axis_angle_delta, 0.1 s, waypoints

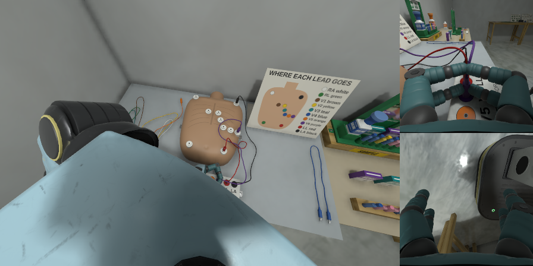R -53 -290 510, -5 0 -100, -5 100 0, 112, tips 19 -66 131, 19 66 131, -19 66 131, -19 -66 131. L 230 26 860, 47 -88 -7, -88 -47 0, 0, tips 19 5 107, 19 -5 108, -19 -10 108, -19 10 107. Base. Head 40 62. Camera 97 42 1439, 36 30 -88, 64 -77 0

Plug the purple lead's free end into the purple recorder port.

right position: 0.1 0.0 0.0; rotation: 0.75 0.67 0.03 0.6; thumb: 0.0 0.0 0.0; index: 0.0 0.0 0.0; middle: 0.0 0.0 0.0; ring: 0.0 0.0 0.0
left position: 0.0 0.0 -0.8; rotation: -0.90 0.31 -0.32 0.3; gripper: 0.1; thumb: 0.0 -0.8 -0.7; index: 0.0 1.3 -1.1; middle: 0.0 1.4 -1.1; ring: 0.0 -1.3 -1.0
base: 0.0 0.1 0.0
head: -0.3 0.0
